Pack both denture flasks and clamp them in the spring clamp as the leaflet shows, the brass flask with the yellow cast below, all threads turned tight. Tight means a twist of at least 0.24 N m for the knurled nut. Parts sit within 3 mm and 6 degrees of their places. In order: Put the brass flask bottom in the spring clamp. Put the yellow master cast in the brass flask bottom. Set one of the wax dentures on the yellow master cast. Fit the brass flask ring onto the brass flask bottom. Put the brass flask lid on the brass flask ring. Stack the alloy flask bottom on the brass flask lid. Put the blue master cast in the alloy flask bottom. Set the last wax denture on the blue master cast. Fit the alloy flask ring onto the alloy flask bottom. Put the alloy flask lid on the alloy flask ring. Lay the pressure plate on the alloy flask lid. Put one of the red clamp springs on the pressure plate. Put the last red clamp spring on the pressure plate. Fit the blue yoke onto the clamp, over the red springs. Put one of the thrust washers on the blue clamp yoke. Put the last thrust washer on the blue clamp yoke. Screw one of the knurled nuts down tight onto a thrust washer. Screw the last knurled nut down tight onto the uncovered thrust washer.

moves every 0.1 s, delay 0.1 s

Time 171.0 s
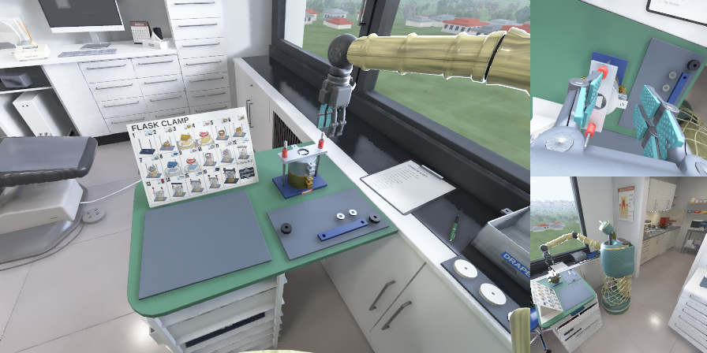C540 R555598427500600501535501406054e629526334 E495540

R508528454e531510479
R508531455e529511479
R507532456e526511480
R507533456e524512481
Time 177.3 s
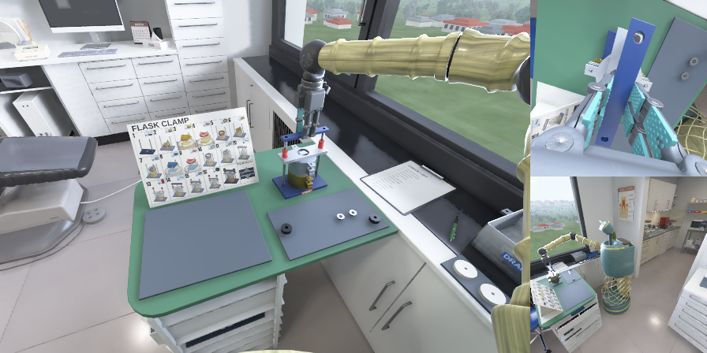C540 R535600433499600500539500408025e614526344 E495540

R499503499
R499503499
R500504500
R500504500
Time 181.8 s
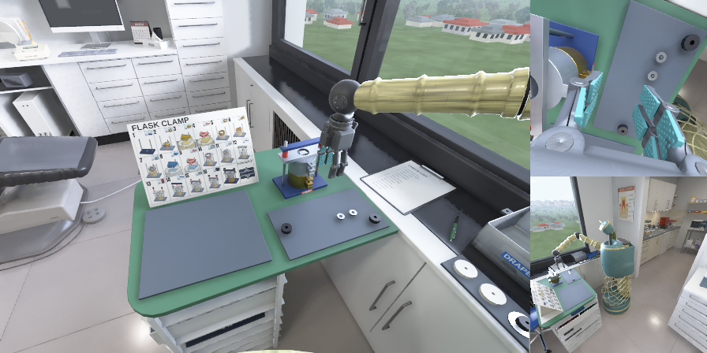C540 R556621402500600501537501407055e643533325 E495540

R520536468e524518482
R518535470e521518484
R515532475e516515487
R510524484e510512492
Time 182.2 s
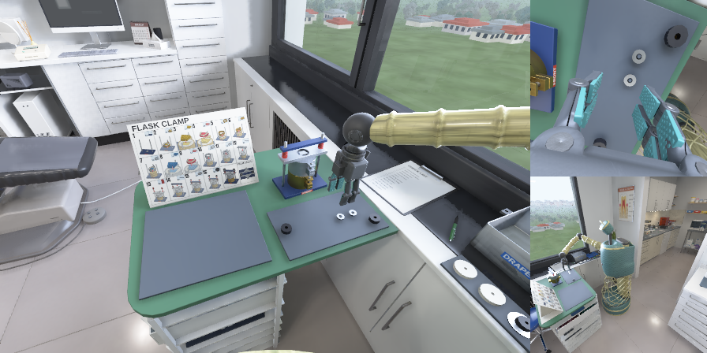C540 R564637389500600501536501407055e653541317 E495540

R504515492
R501507497
R500502499
hold
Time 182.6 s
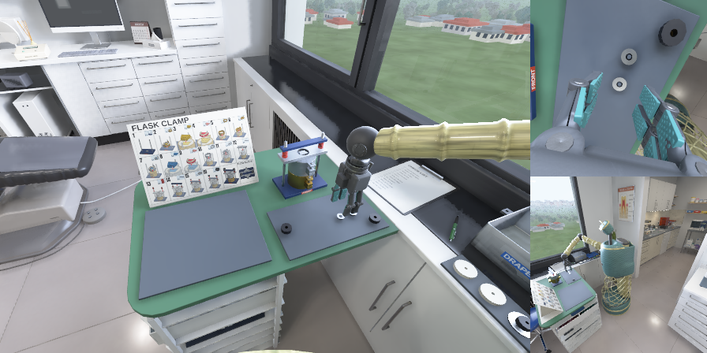C540 R565641387500600501536501407055e654543316 E495540

hold
R499506499500500500485
R499513499
R499521500
R500525500500501500500
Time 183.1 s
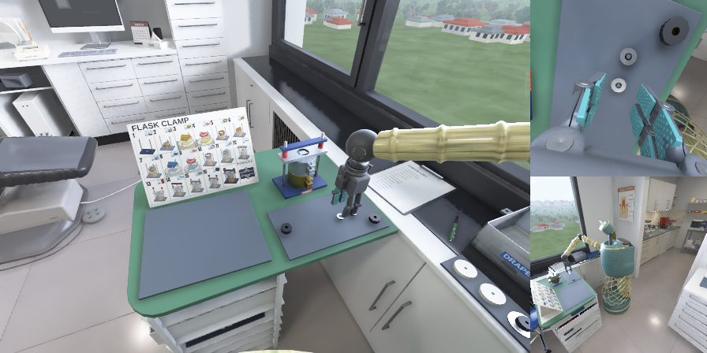C540 R565646387500600501536501407040e653544318 E495540

R500521500e498509506
R500513499500500500500e500508503
R500505499
hold
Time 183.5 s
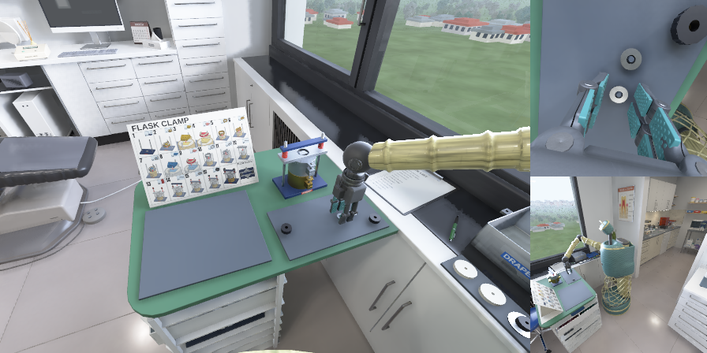C540 R565653386500600500535500406040e653547320 E495540

R499500500
R499500500
R500500500500500500478
R500499500
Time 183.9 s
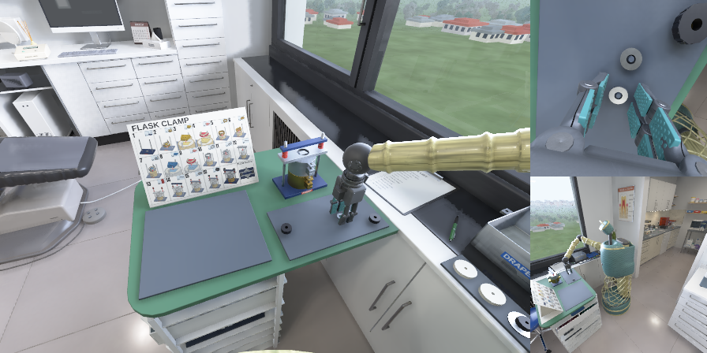C540 R565653386500600501535501406040e653547320 E495540

hold
hold
hold
hold
R499493500500500500495
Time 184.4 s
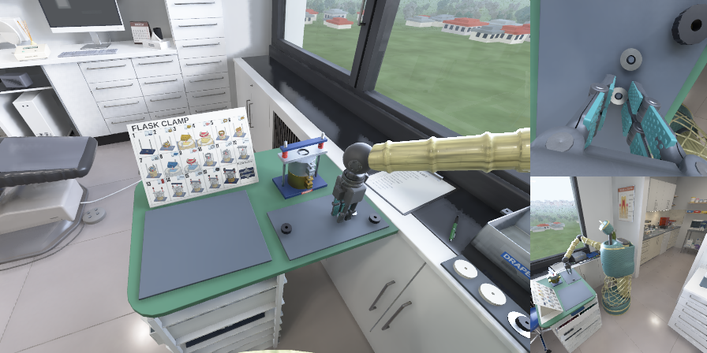C540 R565653386500600501535501406021e653547320 E495540

R498485501
R494474504
R488465509e493486503
R480460516e486483510
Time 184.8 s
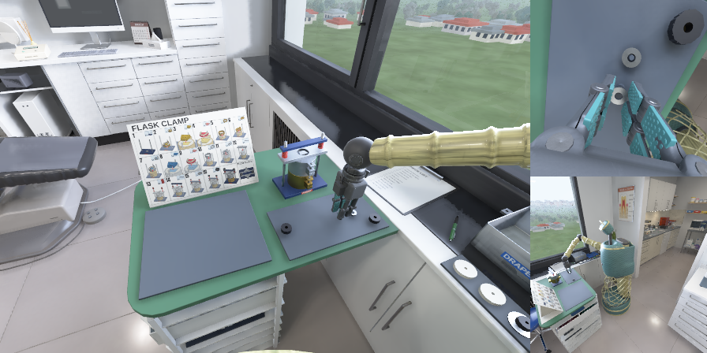C540 R563645388499600501535501406021e651543320 E495540

R475460520e479481516
R472460523e475480518
R470461524e473481519
R470463524e472482519
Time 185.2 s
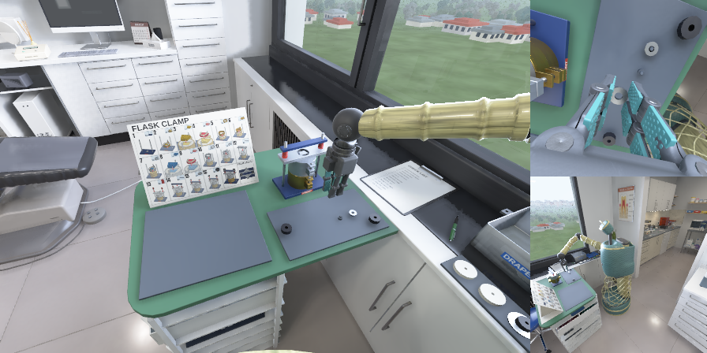C540 R552627397500600500535500406021e641534327 E495540

R469464525500500500500e470482519
R469465526e468483519
R468466526e468485518
R467467527e466486518
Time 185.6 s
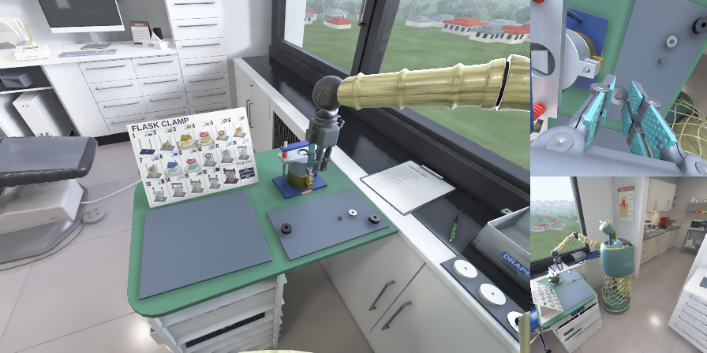C540 R539611409500600500535500406021e627526335 E495540

R467469527e465488518
R467471528e464490518
R468477526e465492517
R474488521e471496515
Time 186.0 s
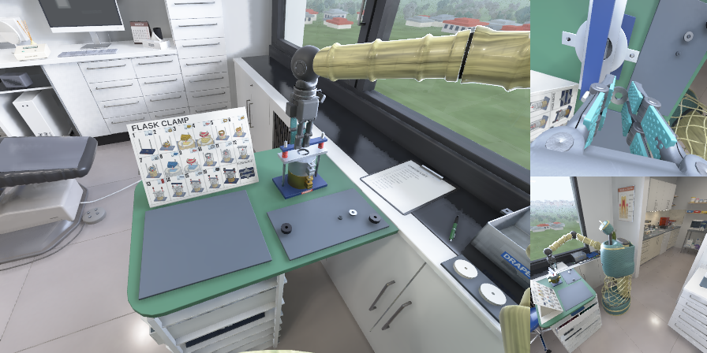C540 R525597421500600500535500406021e611522343 E495540

R482499515e480501511
R492508507e491505507
R498512502
R500508500
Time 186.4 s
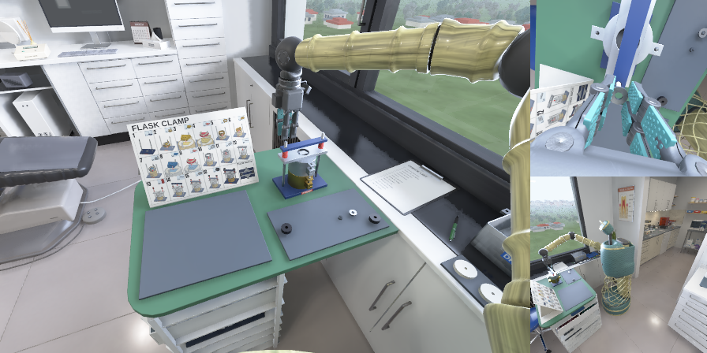C540 R518598426500600500535500406021e606523347 E495540

hold
hold
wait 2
R500500499
R500501499
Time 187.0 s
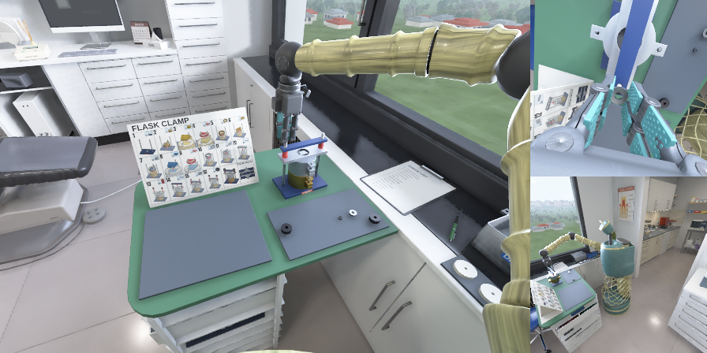C540 R518600426500600500535500406021e606523347 E495540

R500503499
R500504500
R499505500
R499505499
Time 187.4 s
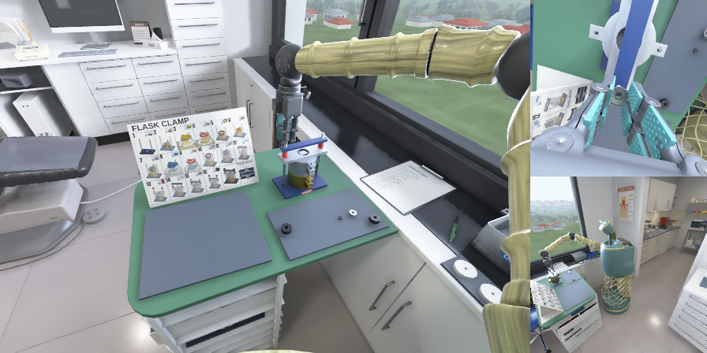C540 R518601426500600500535500406021e606524347 E495540

R500505499
R500505500
R499505500
R499506500
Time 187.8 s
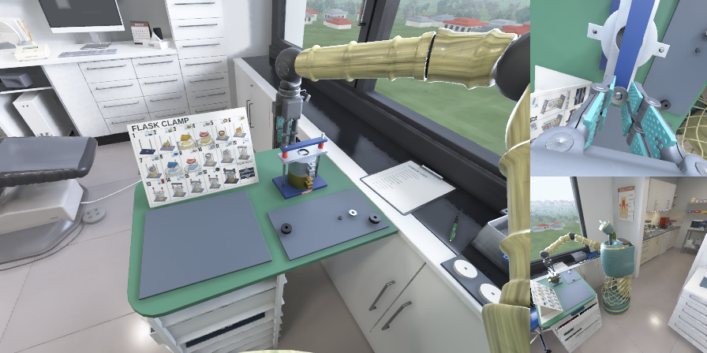C540 R518604426500600500535500406021e606525347 E495540

R500505499
R500505499
R500504500
R499504500
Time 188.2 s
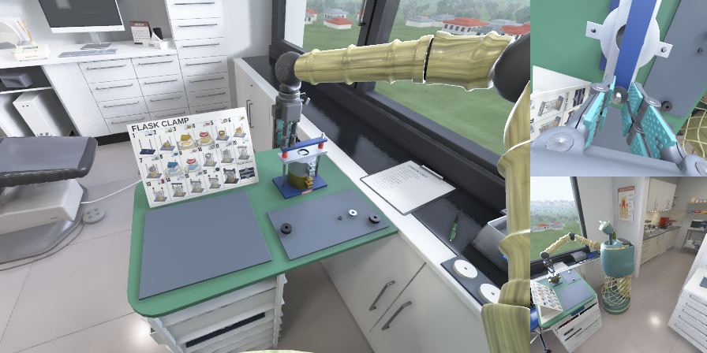C540 R518606426500600500535500406021e606525348 E495540

R499503500
R500502499
R500501500
R500500500
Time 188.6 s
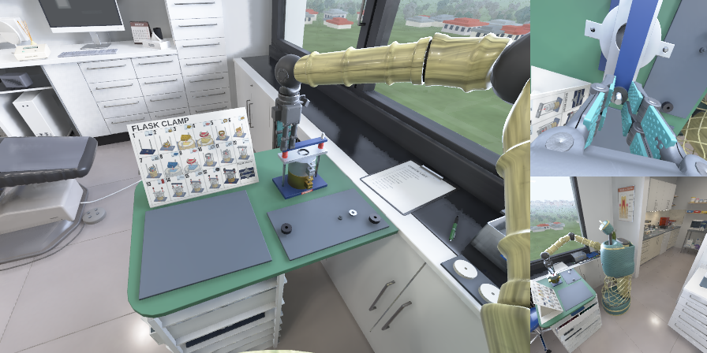C540 R518607426500600500535500406021e606526348 E495540

hold
hold
R500500500500500500534
hold
hold
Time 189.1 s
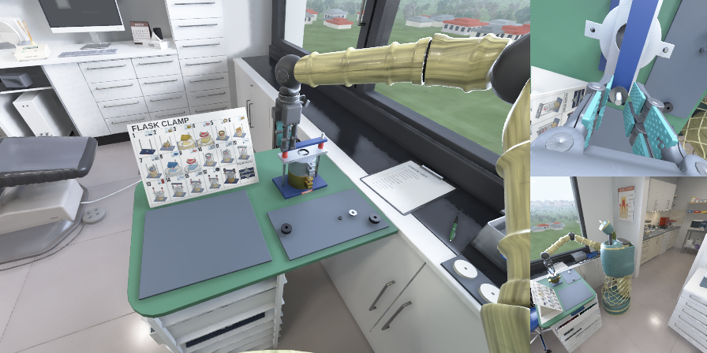C540 R518608426500600500535500406049e606526348 E495540

hold
hold
hold
R499493499
R500485499e502497498
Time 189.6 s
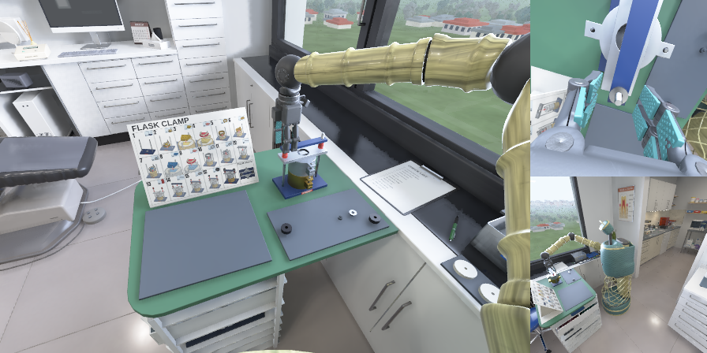C540 R518607426500600500535500406055e606525348 E495540

R505477496e506494494
R512475493e511491490
R522483487e522493485
R532495481e532498481
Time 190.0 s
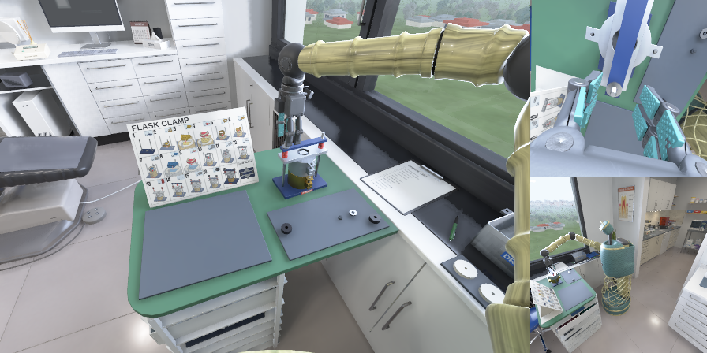C540 R522598424500600500535500406055e612522343 E495540

R539509477e538504479
R540517476e539509478
R540523476e538512478
R539526476e537514478
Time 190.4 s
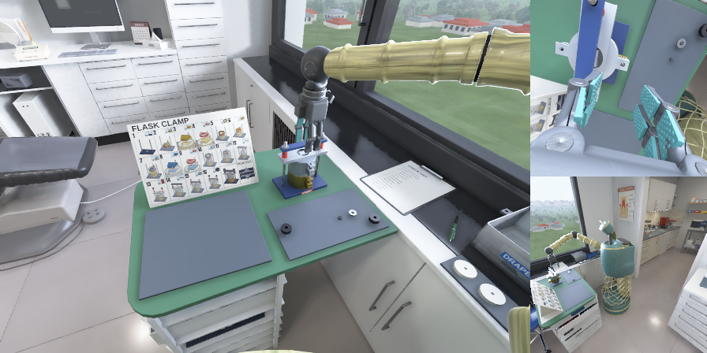C540 R539602414499600501535501406055e629525333 E495540

R538529477e535516478
R536530477e533517478
R535531478e531518478
R534532479e529520479
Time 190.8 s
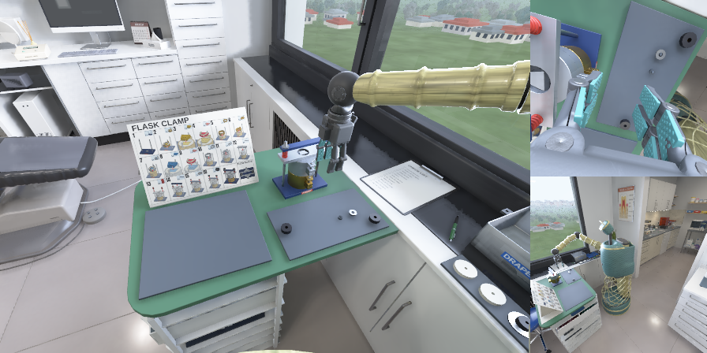C540 R555616403499600500535501406055e644533323 E495540

R534534479
R533535480
R530534482
R525531484
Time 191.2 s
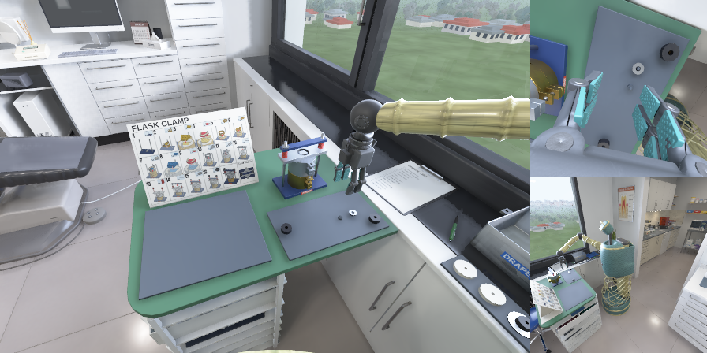C540 R570631395499600500535500406055e655542314 E495540

R516524490e513515489
R508515495
R502507498
hold
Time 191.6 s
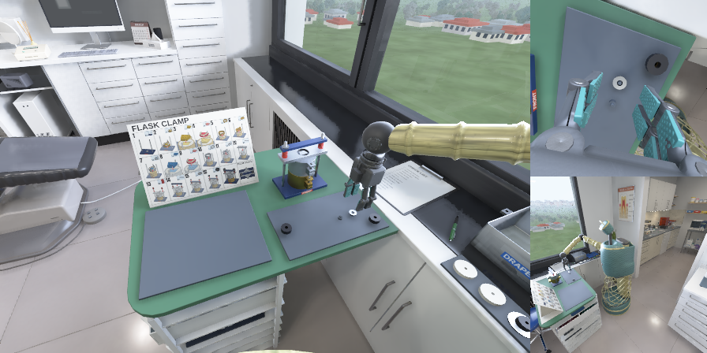C540 R577641391499600500535500406055e659546311 E495540

hold
hold
R500506500500500500485
R500513499
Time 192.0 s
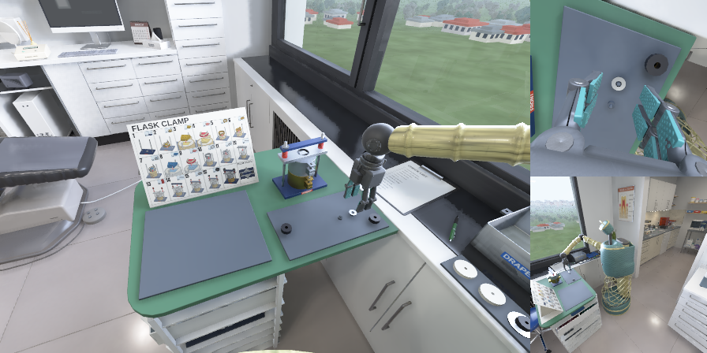C540 R577641391500600500535500406055e659546312 E495540

R499521499
R499525500
R499521500
R500513500501500500500
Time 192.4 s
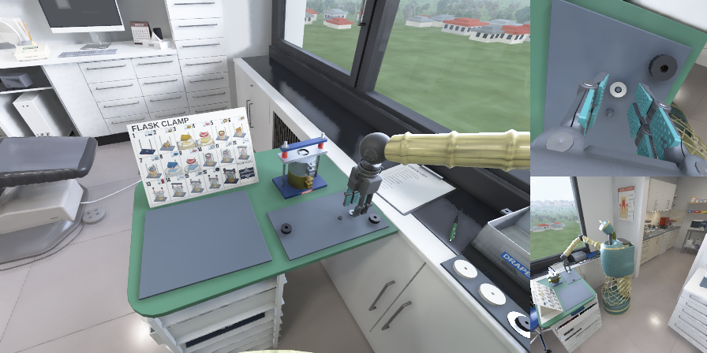C540 R577652391500600500535500406040e657548314 E495540

R500505499
R499501499e502504499
hold
R500500500
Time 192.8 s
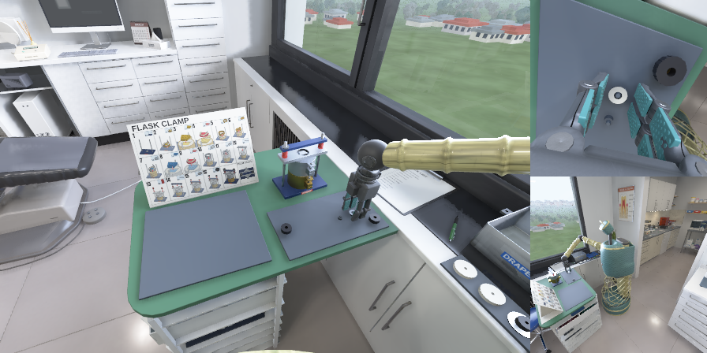C540 R577653391500600501535501406040e658550314 E495540

R500500500500500500478
hold
hold
hold
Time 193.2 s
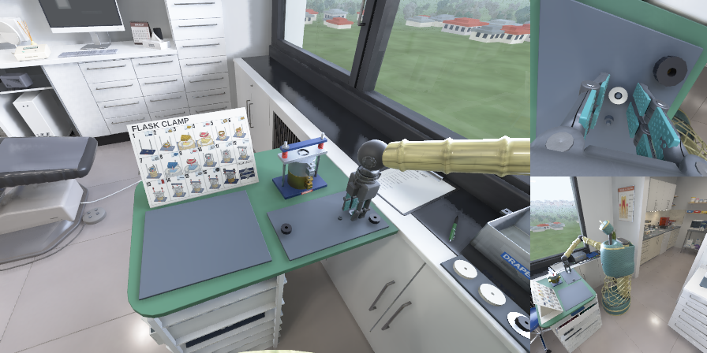C540 R577654391500600501535501406021e658550314 E495540

hold
hold
R499493500500500500495
R499485501
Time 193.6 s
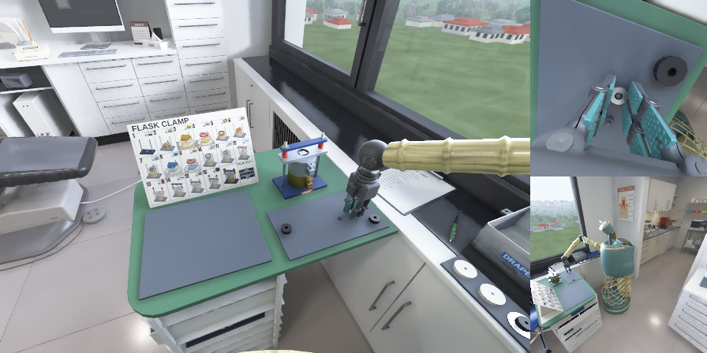C540 R577653391500600501535501406021e658550314 E495540

R497474505
R494466511e495488502
R490461520e489487509
R487459526e484483514
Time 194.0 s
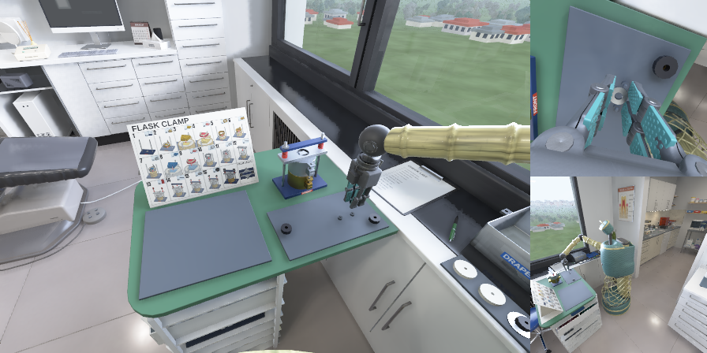C540 R575639396499600501535501406021e656544315 E495540

R485460529e480481517
R484461530e478482518
R484463531e477482518
R484463532e476483519
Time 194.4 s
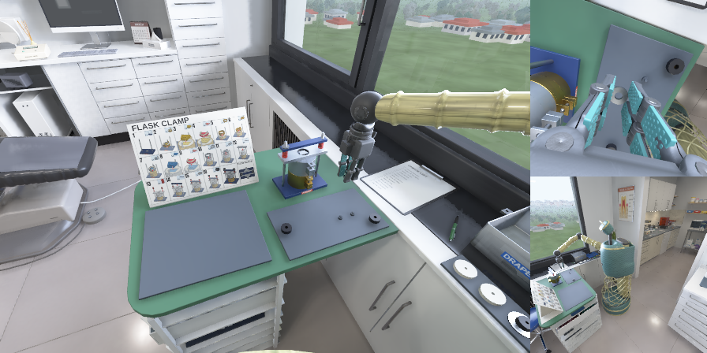C540 R568621409499600500535500406021e646536322 E495540

R483464533e474485520
R482465534e472487521
R482466535500500499500e471488521
R482468535
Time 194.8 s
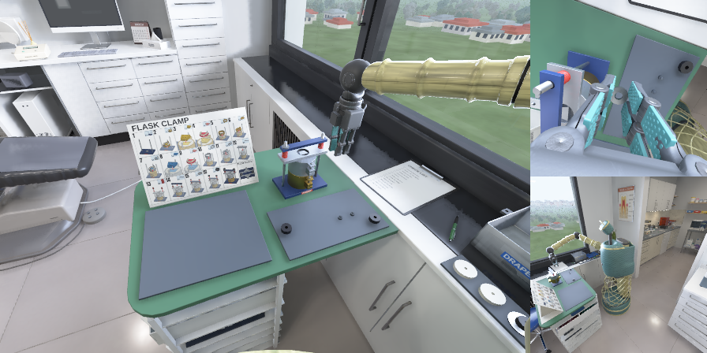C540 R561605424500600500535500406021e634530332 E495540

R482472535
R483477533
R487489525
R491500518e485505512
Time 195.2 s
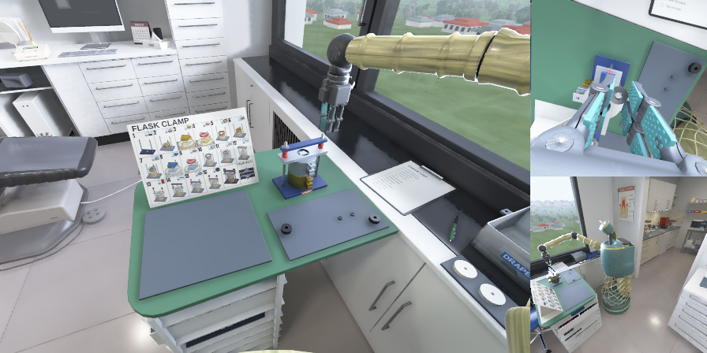C540 R554596438500600499535499406021e621526340 E495540

R496508509
R499511503
R499507499
R499502499
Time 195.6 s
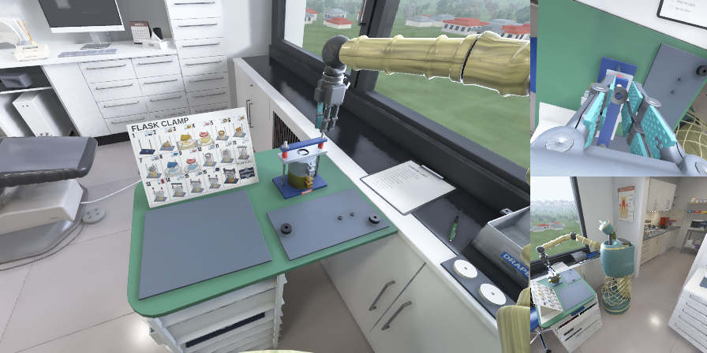C540 R552599441500600500535500406021e619529342 E495540

hold
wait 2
R499501499
R499503498
R499504499
